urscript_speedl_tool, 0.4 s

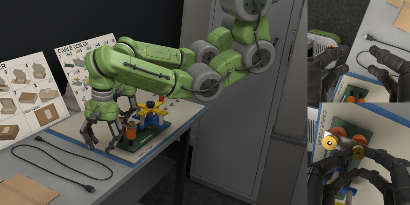R -76 613 1233, 0 100 0, -99 0 16, 15, tips 19 -16 147, 18 15 147, -18 6 143, -18 -6 143. L -116 560 930, 0 100 1, -98 0 19, 32, tips 19 24 147, 18 -23 146, -18 -24 147, -18 24 146. Base. Camera 737, 3 41 91, 100 -7 0

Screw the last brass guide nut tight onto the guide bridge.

speedl(in_tool([0.001, 0.005, -0.006, 0.01, 0.00, -0.30]), a=5) # right
rq_move(222) # right
set_thumb([0.000, -0.034, 0.013]) # right
set_index([0.000, 0.046, 0.020]) # right
set_middle([0.000, 0.024, 0.010]) # right
set_ring([0.000, -0.022, 0.010]) # right
speedl(in_tool([0.000, 0.000, 0.000, 0.00, 0.00, 0.00]), a=5) # left
rq_move(191) # left
set_thumb([0.000, 0.000, 0.000]) # left
set_index([0.000, 0.000, 0.000]) # left
set_middle([0.000, 0.000, 0.000]) # left
set_ring([0.000, 0.000, 0.000]) # left
set_base([0.000, 0.000, 0.000])
